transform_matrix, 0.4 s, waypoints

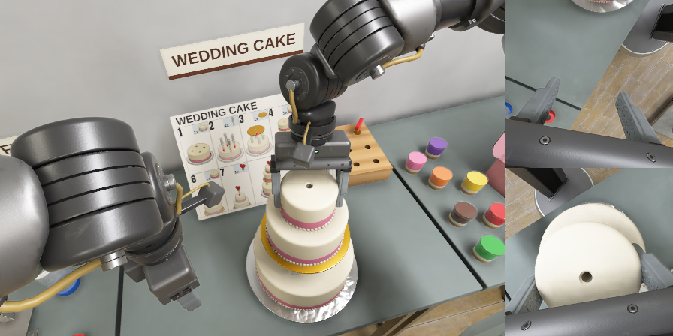R 406 -64 286, -25 17 -95, 55 84 1, 95. L 396 176 284, 0 0 -100, -100 4 0, 71. Base. Camera 189 139 704, 60 -29 -75, -51 -86 -8
right matrix: -0.800 0.548 -0.246 0.406 0.522 0.836 0.167 -0.064 0.297 0.005 -0.955 0.286; gripper: 0.095
left matrix: -0.038 -0.999 0.004 0.396 -0.999 0.038 -0.001 0.176 0.001 -0.004 -1.000 0.284; gripper: 0.071
base: 0.000 0.000 0.000

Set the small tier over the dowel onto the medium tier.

right matrix: -0.800 0.548 -0.245 0.406 0.522 0.837 0.166 -0.065 0.296 0.005 -0.955 0.284; gripper: 0.110
left matrix: -0.038 -0.999 0.002 0.398 -0.999 0.038 -0.001 0.176 0.001 -0.002 -1.000 0.284
